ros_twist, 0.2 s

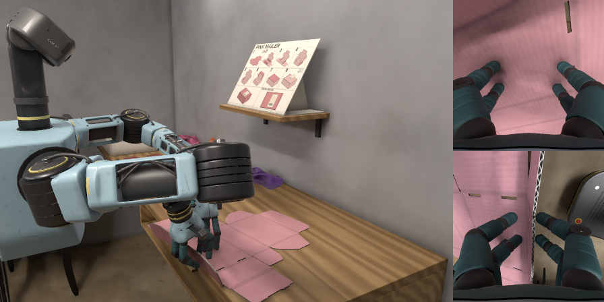R 384 -88 41, 32 6 -95, -93 -16 -32, 24, tips 19 -22 130, 19 17 130, -19 18 130, -19 -17 130. L 467 32 17, 0 0 -100, 19 98 0, 76, tips 19 46 131, 19 -46 131, -19 -46 131, -19 46 131. Base. Camera 42 -861 528, 47 85 -24, 87 -49 0

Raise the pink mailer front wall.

right_twist: {linear: {x: 0.000, y: 0.000, z: 0.000}, angular: {x: 0.00, y: 0.00, z: 0.00}}
right_gripper: {position: 0.026}
right_thumb: {thumb_x: 0.000, thumb_y: 0.001, thumb_z: 0.001}
right_index: {index_x: 0.000, index_y: 0.003, index_z: 0.003}
right_middle: {middle_x: 0.000, middle_y: -0.005, middle_z: 0.003}
right_ring: {ring_x: 0.000, ring_y: -0.003, ring_z: -0.001}
left_twist: {linear: {x: 0.000, y: 0.000, z: 0.000}, angular: {x: 0.00, y: 0.00, z: 0.00}}
left_gripper: {position: 0.075}
left_thumb: {thumb_x: 0.000, thumb_y: 0.000, thumb_z: 0.000}
left_index: {index_x: 0.000, index_y: 0.000, index_z: 0.000}
left_middle: {middle_x: 0.000, middle_y: 0.000, middle_z: 0.000}
left_ring: {ring_x: 0.000, ring_y: 0.000, ring_z: 0.000}
cmd_vel: {linear: {x: 0.000, y: 0.000}, angular: {z: 0.00}}
